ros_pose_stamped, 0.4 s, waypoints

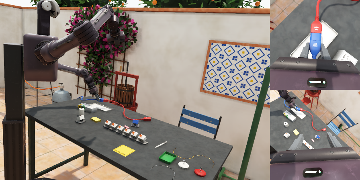R 511 -87 588, 38 54 -75, 93 -22 31, 75. L 533 406 83, 50 -20 -84, -37 -93 0, 33. Base. Camera 69 -1440 660, 40 89 -23, 92 -38 11
right_pose: {position: {x: 0.5108, y: -0.0872, z: 0.5876}, orientation: {x: -0.701, y: -0.619, z: -0.344, w: 0.085}}
right_gripper: {position: 0.0746}
left_pose: {position: {x: 0.5330, y: 0.4058, z: 0.0827}, orientation: {x: 0.943, y: -0.180, z: 0.277, w: 0.052}}
left_gripper: {position: 0.0328}
base: {forward: 0.0000, left: 0.0000, turn_left: 0.000}

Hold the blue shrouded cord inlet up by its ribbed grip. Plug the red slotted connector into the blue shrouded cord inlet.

right_pose: {position: {x: 0.5107, y: -0.0871, z: 0.5877}, orientation: {x: -0.701, y: -0.619, z: -0.344, w: 0.085}}
left_pose: {position: {x: 0.5326, y: 0.4042, z: 0.0707}, orientation: {x: 0.942, y: -0.180, z: 0.279, w: 0.052}}
left_gripper: {position: 0.0000}
base: {forward: -0.0001, left: -0.0001, turn_left: 0.000}
